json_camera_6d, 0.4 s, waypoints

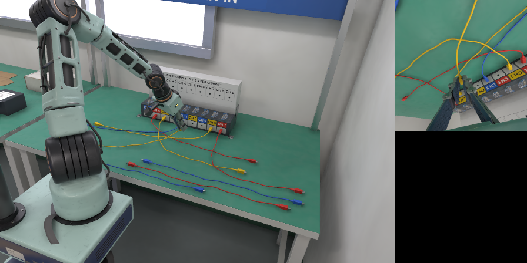R -68 -24 1209, 29 58 76, -72 -39 57, 11. Base. Camera 674, 6 -86 -50
{"arm": {"position": [-0.068, -0.024, 1.209], "rotation": [-0.627, 0.716, -0.306, -0.723, -0.388, 0.572], "gripper": 0.011}, "base": [0.000, 0.000, 0.000]}

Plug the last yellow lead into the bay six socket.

{"arm": {"position": [-0.059, -0.032, 1.271], "rotation": [-0.399, 0.809, -0.431, -0.903, -0.267, 0.336], "gripper": 0.000}, "base": [0.000, 0.000, 0.000]}
